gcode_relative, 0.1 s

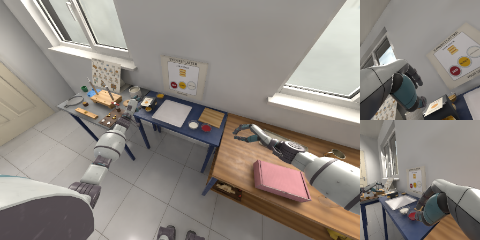R 601 -250 192, 15 73 -67, 87 23 45, 5, tips 21 45 153, 30 70 155, 6 71 155. L 813 476 156, 86 0 -50, -50 0 -86, 34, tips 22 -31 153, 30 -85 154, 6 -85 155. Base. Head 11 48. Camera 123 15 803, 65 12 -75, 18 -98 0

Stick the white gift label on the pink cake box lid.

T1 G91 G1 X0.0 Y0.0 Z0.0 A0.0 B0.0 C0.0 S5.6
T2 G91 G1 X6.4 Y1.7 Z-12.6 A0.0 B-0.1 C-0.3 S34.0
